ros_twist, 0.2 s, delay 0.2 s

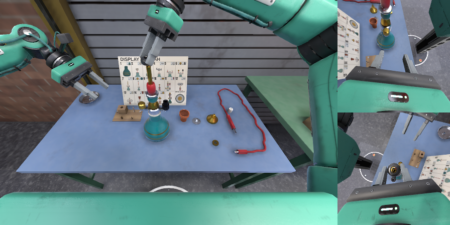R 480 67 401, -29 50 -81, 87 50 -1, 38. L 477 261 281, -19 -68 -71, -96 26 0, 56. Base. Head 0 48. Camera 133 2 543, 67 0 -75, 0 -100 0

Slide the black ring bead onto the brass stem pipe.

right_twist: {linear: {x: 0.000, y: 0.001, z: -0.097}, angular: {x: 0.00, y: 0.00, z: 0.00}}
right_gripper: {position: 0.028}
left_twist: {linear: {x: 0.000, y: 0.000, z: 0.000}, angular: {x: 0.00, y: 0.00, z: 0.00}}
left_gripper: {position: 0.056}
cmd_vel: {linear: {x: 0.000, y: 0.000}, angular: {z: 0.00}}
head: {pan: 0.00, tilt: 0.00}
